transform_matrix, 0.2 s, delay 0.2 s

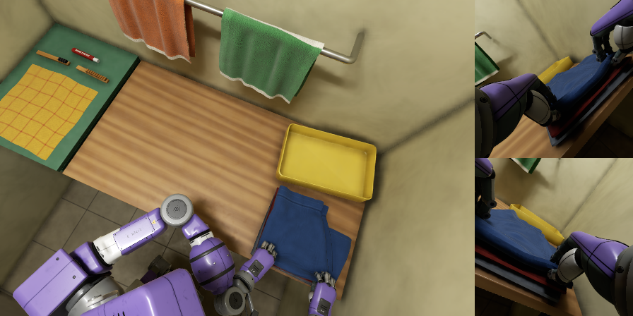R 535 -371 55, 46 10 -88, 86 18 47, 8, tips 14 35 124, 21 56 126, 4 59 126, -13 57 122. L 486 -196 57, 40 -2 -91, -91 5 -40, 7, tips 16 -37 123, 21 -60 125, 4 -59 125, -13 -58 123. Base. Camera 407 -66 987, 28 18 -94, 65 -76 5
right matrix: -0.211 0.865 0.456 0.535 0.978 0.183 0.104 -0.371 0.007 0.467 -0.884 0.055; gripper: 0.008; thumb: 0.014 0.035 0.124; index: 0.021 0.056 0.126; middle: 0.004 0.059 0.126; ring: -0.013 0.057 0.122
left matrix: -0.050 -0.913 0.404 0.486 -0.999 0.046 -0.021 -0.196 0.000 -0.405 -0.914 0.057; gripper: 0.007; thumb: 0.016 -0.037 0.123; index: 0.021 -0.060 0.125; middle: 0.004 -0.059 0.125; ring: -0.013 -0.058 0.123
base: 0.000 0.000 0.000

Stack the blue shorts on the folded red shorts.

right matrix: -0.210 0.865 0.455 0.535 0.978 0.183 0.104 -0.371 0.007 0.467 -0.884 0.055; gripper: 0.040; thumb: 0.015 0.020 0.124; index: 0.021 0.074 0.125; middle: 0.004 0.073 0.125; ring: -0.012 0.074 0.121
left matrix: -0.051 -0.914 0.403 0.485 -0.999 0.046 -0.021 -0.196 0.001 -0.404 -0.915 0.057; gripper: 0.040; thumb: 0.015 -0.020 0.124; index: 0.021 -0.073 0.125; middle: 0.004 -0.074 0.125; ring: -0.013 -0.074 0.121
